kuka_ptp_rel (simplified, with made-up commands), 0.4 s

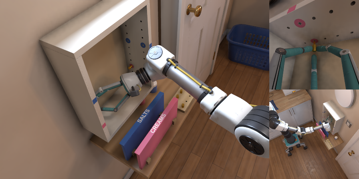R joints 40 12 5 61 73 -72 -23, 794 -151 195, 52 79 -32, 74 -23 63, 14, tips 0 -11 199, 9 7 200, -16 9 200. Torso joints 434. Base. Camera 326 82 759, 49 -49 -72, -77 -62 -10

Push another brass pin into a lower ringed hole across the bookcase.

PTP_REL {A1 -0.06, A2 -0.37, A3 -0.21, A4 0.22, A5 -0.29, A6 0.31, A7 0.25}
GRIP(0.0)
